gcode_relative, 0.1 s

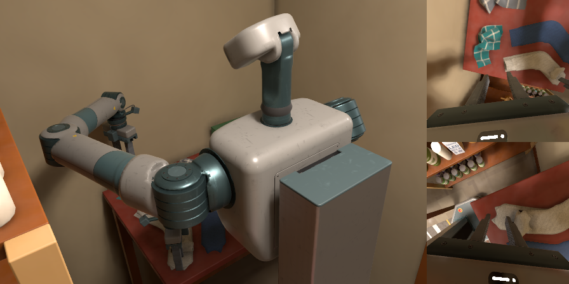R 343 157 30, 0 0 -100, 86 -52 0, 44. L 730 144 211, 0 0 -100, -93 -37 0, 52. Base. Camera -480 497 980, 74 -45 -50, -56 -83 -7

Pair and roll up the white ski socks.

T1 G91 G1 X0.1 Y0.6 Z-2.7
